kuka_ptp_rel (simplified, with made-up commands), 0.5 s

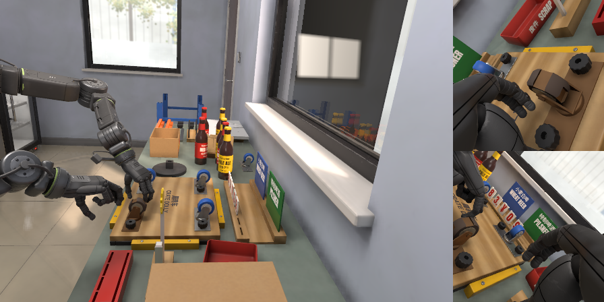R joints 36 61 -52 126 31 -43 39, 502 -155 152, 32 19 -93, 81 46 37, 50, tips 13 8 104, 20 71 105, 5 71 105, -8 34 56, -18 33 50. L joints 80 32 -103 99 47 -47 55, 545 43 76, 0 0 -100, -86 50 0, 47, tips 12 -10 105, 20 -69 105, 5 -70 105, -8 -34 56, -18 -33 50. Torso joints 699. Base. Camera 694 -810 519, 13 94 -31, 99 -11 6

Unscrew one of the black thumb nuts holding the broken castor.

R: GRIP(50.2)
L: PTP_REL {A1 -2.47, A2 -0.74, A3 -0.11, A4 -1.92, A5 -2.37, A6 1.31, A7 0.48}
L: GRIP(30.3)
L: SET_thumb({thumb_x 0.1, thumb_y -5.4, thumb_z 0.0})
L: SET_index({index_x 0.0, index_y 7.0, index_z 0.0})
L: SET_middle({middle_x 0.0, middle_y 7.0, middle_z 0.0})
